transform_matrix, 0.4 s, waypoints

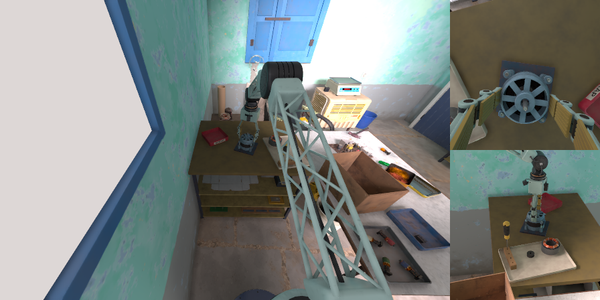R 1060 49 104, 0 0 -100, 39 92 0, 105. Base. Camera 64 211 837, 75 1 -66, 1 -100 0
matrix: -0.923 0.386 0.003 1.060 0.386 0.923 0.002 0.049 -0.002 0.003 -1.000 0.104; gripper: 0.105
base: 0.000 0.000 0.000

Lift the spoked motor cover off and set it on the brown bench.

matrix: -0.922 0.386 0.002 1.051 0.386 0.922 0.001 0.058 -0.001 0.002 -1.000 0.199; gripper: 0.095
